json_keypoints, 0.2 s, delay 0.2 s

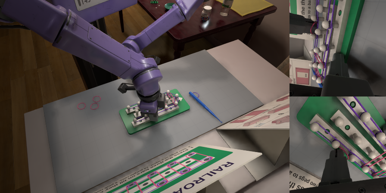R 514 -78 55, 11 9 -99, -65 76 0, 2. L 423 -13 32, 81 -20 -55, -54 14 -83, 0. Base. Camera 760 -313 612, -48 38 -79, 64 77 -1
{"right": {"points": [500.8, -88.7, 173.6, 520.5, -86.1, 54.8, 506.5, -69.8, 54.8]}, "left": {"points": [326.3, 10.7, 98.6, 417.9, -11.9, 23.8, 428.6, -14.6, 40.5]}, "base": [0.0, 0.0, 0.000]}

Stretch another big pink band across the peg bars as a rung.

{"right": {"points": [501.5, -106.8, 196.7, 521.6, -104.7, 77.8, 506.4, -87.1, 77.8]}, "left": {"points": [328.3, 10.6, 93.2, 418.1, -11.7, 16.2, 429.2, -14.5, 32.5]}}
